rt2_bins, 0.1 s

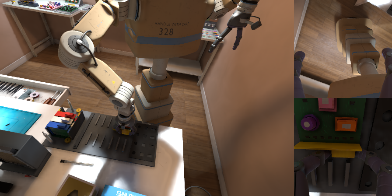R 332 -337 32, 0 1 -100, 49 87 0, 38, tips 0 -27 146, 0 27 147. L 281 144 438, 0 0 -100, 0 -100 0, 126, tips 0 75 146, 0 -74 147. Base. Camera 682 -431 689, -61 33 -72, 38 92 11

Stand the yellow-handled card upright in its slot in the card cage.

0 128 128 128 128 128 128 214 128 129 127 128 125 127 128 128 128 128 128 128 0 128 128 128 128 128 128 128 128 128
